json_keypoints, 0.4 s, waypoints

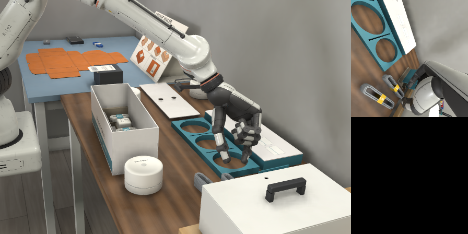R 660 -386 120, -17 -57 -80, 97 3 -23, 20, tips 21 38 177, 21 95 178, 9 62 105, -14 58 93, -30 56 84. Base. Camera 119 -1203 655, 37 84 -41, 92 -38 5
{"arm": {"points": [680.6, -317.5, 216.7, 640.5, -386.1, 124.6, 679.2, -385.1, 115.6], "thumb": [21.3, 37.5, 176.6], "index": [21.4, 95.0, 177.8], "middle": [9.3, 62.1, 105.0], "ring": [-14.1, 57.5, 93.4], "little": [-30.1, 55.7, 84.3]}, "base": [0.0, 0.0, 0.000]}

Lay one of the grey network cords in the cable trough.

{"arm": {"points": [692.1, -326.8, 205.1, 649.8, -397.7, 115.7, 688.8, -398.2, 106.6], "thumb": [21.4, 37.3, 176.6], "index": [21.2, 95.4, 177.8], "middle": [9.2, 62.0, 104.9], "ring": [-14.1, 57.6, 93.5], "little": [-30.5, 55.5, 84.4]}, "base": [-0.1, 0.0, 0.000]}
